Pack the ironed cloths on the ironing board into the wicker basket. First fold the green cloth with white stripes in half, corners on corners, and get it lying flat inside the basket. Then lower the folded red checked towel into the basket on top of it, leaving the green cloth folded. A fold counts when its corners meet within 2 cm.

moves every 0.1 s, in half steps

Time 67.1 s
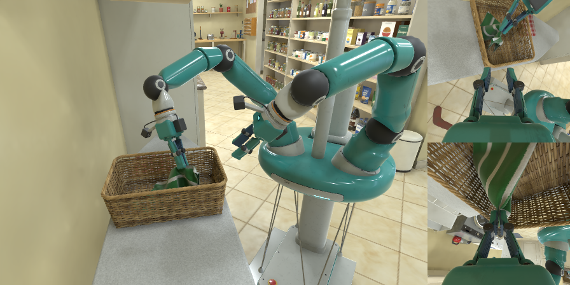C526 R474594416528591468540519589003e508529485 L513574399443573536513465593032e612520408

R500494503514506507500 L467518508490522525505
R501494502514506507500 L467518508490522525500
R501496502511506506500 L467516508491520526500
R501494502511504506500 L466516506491520526500
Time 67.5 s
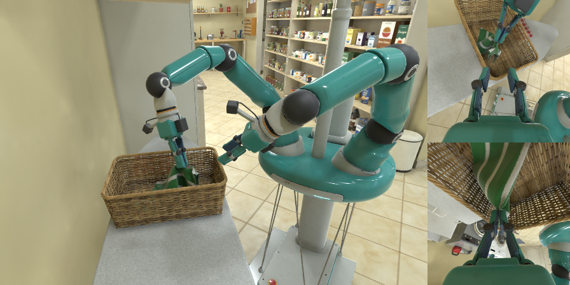C526 R474593416522595476544513589003e509528483 L506579400436564541534476591037e607524406

R501494502511504506500 L467516508490522525504
R501494502512506505500 L467518508490522525500
R501494502514506507500 L467518508493520525500
R501494502511504506500 L468516506491520523500
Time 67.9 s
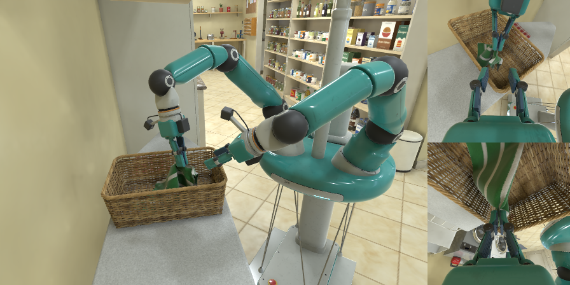C526 R474592416516597484547506588003e511528480 L498583401432555548552490585041e601531404

R501496502510504505500 L473514505491518521500
R501496502508504503500 L480510504495514515500
R501496502505502503500 L487504503496508511503
hold
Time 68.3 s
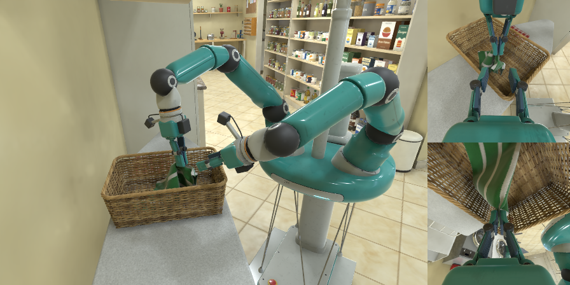C526 R474592416514598489549503587003e511528478 L494586402431550552560500580041e596536402

L500498503
hold
hold
hold
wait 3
